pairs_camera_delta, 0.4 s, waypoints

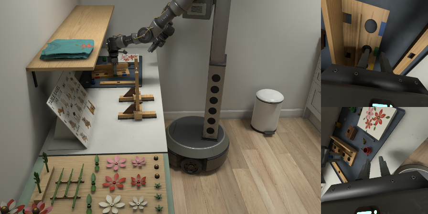R -74 -428 2341, -62 63 46, 53 -8 84, 25. L -325 -253 2214, 0 86 51, 22 50 -84, 31. Base. Camera 1734, 1 -86 -51

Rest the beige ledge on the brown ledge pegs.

R: position x=+0 y=+0 z=+0 | L: position x=+0 y=+22 z=+13 rotation rx=+0.0 ry=+0.0 rz=+0.1 | base forward=+0 left=+0 turn_left=+0.0
